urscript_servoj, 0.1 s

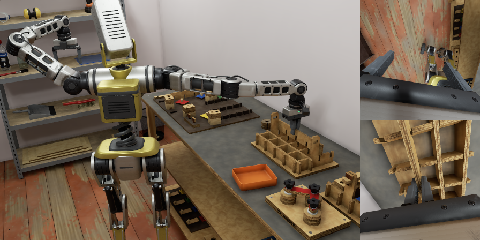R joints 93 125 -97 44 -88 86 76, -85 -764 952, 0 0 -100, -37 93 0, 8. L joints -1 127 27 109 134 -97 32, 318 315 1221, 0 0 -100, 0 -100 0, 110. Torso joints 436. Base. Camera -1603 -287 1713, 91 2 -41, 0 -100 -6
servoj([1.6154, 2.1903, -1.6859, 0.7654, -1.5373, 1.4944, 1.3332]) # right
rq_move(236) # right
servoj([-0.0104, 2.2226, 0.4718, 1.9088, 2.3388, -1.7016, 0.5580]) # left
rq_move(0) # left
set_torso([0.436])
set_base([0.000, 0.000, 0.0000])

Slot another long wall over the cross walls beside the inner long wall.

servoj([1.6550, 2.1798, -1.7354, 0.7323, -1.5377, 1.4674, 1.3132]) # right
rq_move(255) # right
servoj([-0.0105, 2.2238, 0.4726, 1.9093, 2.3397, -1.7011, 0.5590]) # left
set_base([0.000, 0.000, 0.0003])
